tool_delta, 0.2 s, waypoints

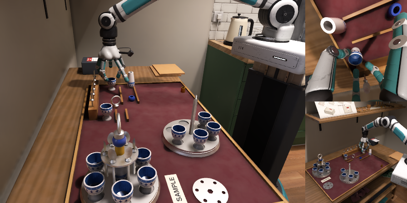R -186 353 957, 0 100 -1, -88 0 -47, 53, tips 0 -34 147, 113 -36 129, 20 28 147, -21 28 146, -113 -36 129. Base. Camera 431, 2 45 89, 100 -4 0

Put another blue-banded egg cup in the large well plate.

R500500514500500500499t500501499i500500500m499499499r501499500l500500500 B500500500
